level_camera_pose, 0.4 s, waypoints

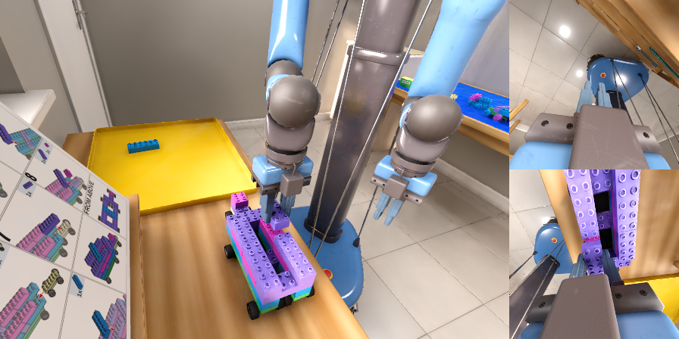R 66 357 373, 0 100 0, -92 0 -39, 31. L 305 378 403, 0 100 0, -73 0 69, 12. Base. Camera 472, 4 57 82, 100 -7 0
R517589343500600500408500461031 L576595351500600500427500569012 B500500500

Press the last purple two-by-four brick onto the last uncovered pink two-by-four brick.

R517594343500600500408500461000
